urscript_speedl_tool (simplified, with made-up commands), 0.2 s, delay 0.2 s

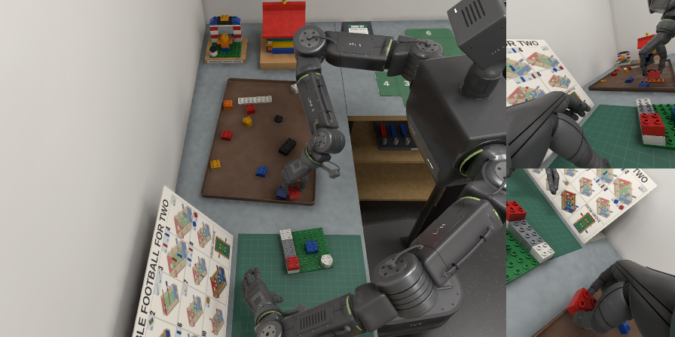R 74 1019 696, 1 100 0, -97 1 -26, 15, tips 14 20 104, 13 57 105, 5 37 53, -8 34 49, -18 34 44. L -10 1027 408, 20 81 55, 66 30 -69, 81, tips 13 10 103, 18 -89 104, 3 -90 105, -11 -90 102, -24 -88 86. Base. Camera 1093, -4 79 61, 100 5 0

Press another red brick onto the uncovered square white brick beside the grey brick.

right: speedl(in_tool([0.182, 0.079, 0.021, 0.02, 0.01, 0.17]), a=5)
right: rq_move(253)
right: set_thumb([0.000, 0.000, 0.000])
right: set_index([0.000, 0.000, 0.000])
right: set_middle([0.000, 0.005, -0.004])
right: set_ring([0.000, 0.004, -0.005])
right: set_little([-0.002, 0.006, -0.005])
left: speedl(in_tool([0.000, 0.002, -0.001, 0.00, 0.00, 0.00]), a=5)
left: rq_move(0)
left: set_thumb([0.000, 0.000, 0.000])
left: set_index([0.000, 0.000, 0.000])
left: set_middle([0.000, 0.000, 0.000])
left: set_ring([0.000, 0.000, 0.000])
left: set_little([0.000, 0.000, 0.000])
set_base([0.000, 0.000, 0.00])
